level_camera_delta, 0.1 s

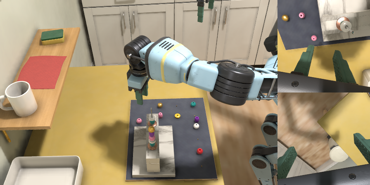R 235 677 1185, 0 100 0, -50 0 -87, 110. L -42 778 798, -1 100 1, -39 0 -92, 37. Camera 974, -5 69 73, 100 7 0

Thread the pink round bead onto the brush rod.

R500500499 L484543526501498500500
